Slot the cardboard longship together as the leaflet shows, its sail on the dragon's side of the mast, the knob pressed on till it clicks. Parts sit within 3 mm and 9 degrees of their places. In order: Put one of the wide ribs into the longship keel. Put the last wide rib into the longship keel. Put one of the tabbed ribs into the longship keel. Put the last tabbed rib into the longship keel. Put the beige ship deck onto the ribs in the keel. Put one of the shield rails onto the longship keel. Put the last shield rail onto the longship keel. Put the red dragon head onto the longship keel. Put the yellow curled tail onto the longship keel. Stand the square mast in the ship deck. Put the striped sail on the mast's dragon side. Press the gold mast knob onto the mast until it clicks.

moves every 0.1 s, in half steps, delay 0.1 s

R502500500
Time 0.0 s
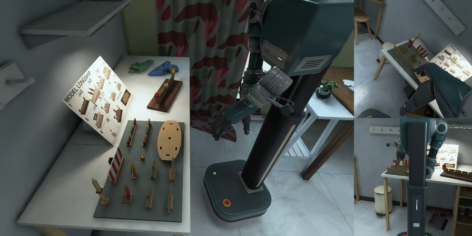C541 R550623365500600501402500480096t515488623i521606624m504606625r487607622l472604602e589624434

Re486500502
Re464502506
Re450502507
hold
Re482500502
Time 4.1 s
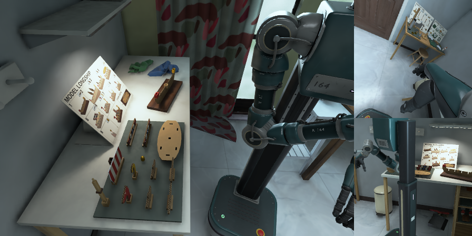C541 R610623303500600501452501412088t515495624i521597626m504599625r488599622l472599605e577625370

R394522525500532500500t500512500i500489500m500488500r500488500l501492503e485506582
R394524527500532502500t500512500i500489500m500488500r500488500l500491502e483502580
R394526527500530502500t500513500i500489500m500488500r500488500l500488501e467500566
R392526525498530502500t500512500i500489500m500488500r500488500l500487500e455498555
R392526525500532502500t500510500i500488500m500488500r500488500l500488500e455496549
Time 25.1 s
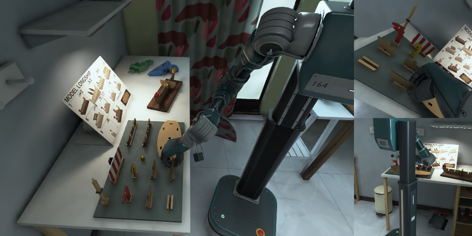C541 R497662360500600500400500505007t516538624i522560624m504559623r488567622l472569609e563611432

Rt502515495i499492497m500492496
Rt502517493i499492497
Rt501518492m501493496
hold
hold
R502474504500502500500
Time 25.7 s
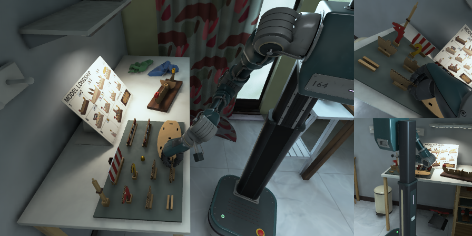C541 R497662360500600500400500505001t517542623i522558623m504558622r488567622l472569609e563610432

R506452514500508500500e498490512
R515446544500520500500e520484522
R525458576500530500500e550476531
R533470594500536502500e555462547
R535478600500538502500e547448555
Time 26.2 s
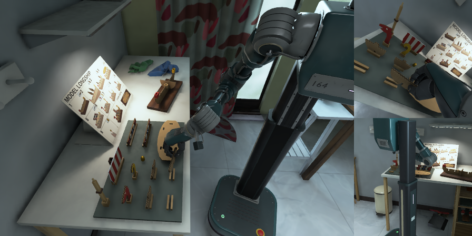C541 R499653369500600500402500518001t517542623i522559623m504558622r488567622l472569609e568607436

R533486602500540502500e539438558
R533488604500540500500e543434553
R533490602502538500500e556440539
R533490602502538500500e570450523
R531490602502540502500e572454515
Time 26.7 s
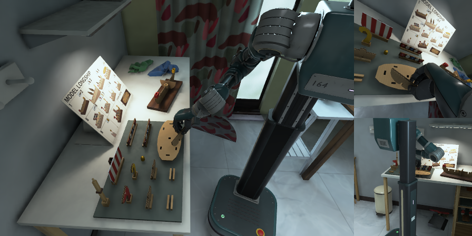C541 R508648396499600499413499550001t517542623i522559623m504558622r488567622l472569609e581592449

R527490604500540502500e566454511
R519490604500538502500e556458507
R509490606502538500500e542466504
R499490606502538500500e524474504
R491490606500540502500e512482504
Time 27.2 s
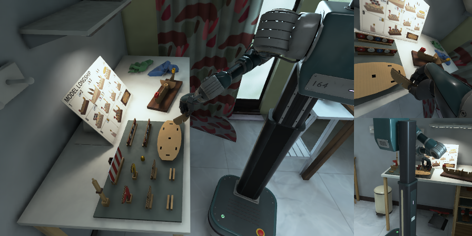C541 R513646423497600500436498576001t517542623i522559623m504558622r488567622l472569609e597581452

R479490604500540502500e498498502
R471488602502538502500e490518494
R463488598502538502500e482548480
R459490598502538502500e472572466
R457490596500538500500e456570469
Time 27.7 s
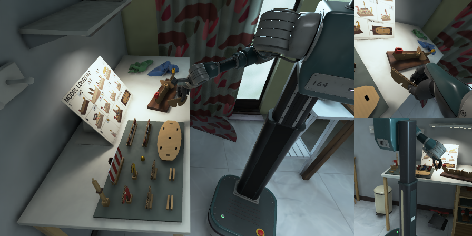C541 R507643450496600501465498594001t517543623i522559624m504558622r488567622l472569609e597583451

R457490596500538500500e438542491
R457490598502540502500e428518509
R457492598502540502500e422506515
R457494594502538502500e420502515
R459498586502534500500
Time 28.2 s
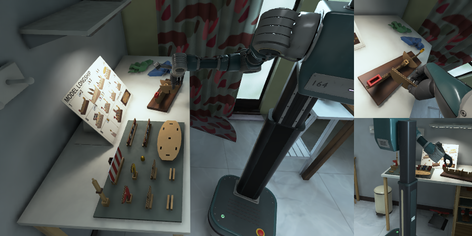C541 R496641476496600501500498600001t517543623i522559624m504558622r488567622l472569609e583592449

R467506566502526500500
R479512544502516500500
R492510520502508502500
R498502506
R500498498502500500500
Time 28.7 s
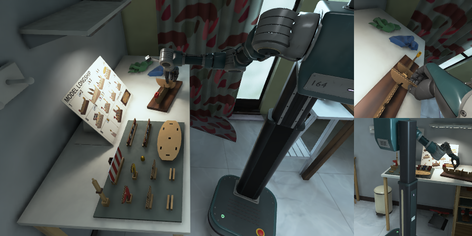C541 R489643492496600502520499598001t517543623i522559624m504558622r488567622l472569609e569593450

hold
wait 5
R502498496
hold
R500498496
hold
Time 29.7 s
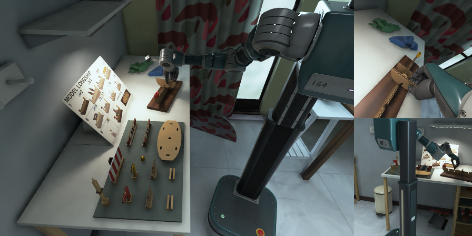C541 R489643492496600503520498598001t517543623i522559624m504558622r488567622l472569609e569593450

hold
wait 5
R500502498500502502500
R498506496
R500508496500502500500
R500508496500502500500
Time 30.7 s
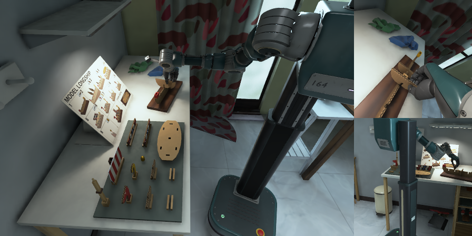C541 R488644491495600503521498598001t517543623i522559624m504558622r488567622l472569609e569593450

R502512498
R500518498
R502524498
R500528498
R502530498
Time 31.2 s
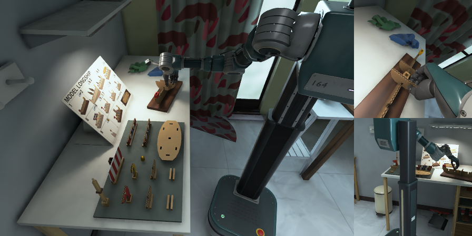C541 R488649491495600503522498598001t517543623i522559624m504558622r488567622l472569609e568595449

R502530496
R502526496
R500520498
R500510498
hold
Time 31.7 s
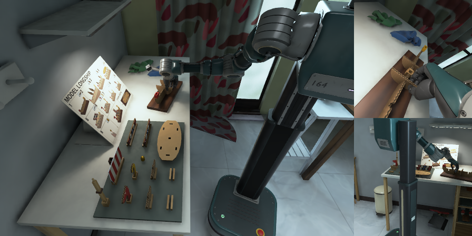C541 R488656492495600503522498598001t517543623i522559623m504558622r488567622l472569609e567597447

hold
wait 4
R502498498t500509497i500496499m500497499
Rt500499500i500499500m500499500
R502496498i500501500m500501500r500501500l500501500
R500494498t500499500i500502500m500502500r500502500l500502500
